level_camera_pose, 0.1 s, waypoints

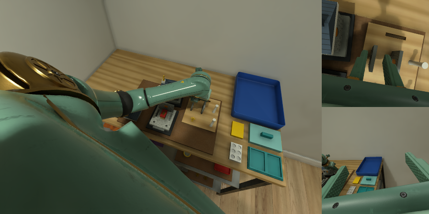R 560 194 -177, 14 7 99, 99 -9 -13, 110. L 173 565 457, 17 89 43, 93 0 -36, 30. Base. Head 46 55. Camera 669, 0 82 58, 100 0 0
R640549206514507599599491487110 L543641364517589543593500464030 B500500500 E500500

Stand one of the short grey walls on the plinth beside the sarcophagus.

L543649364517589543593500464030 E499500
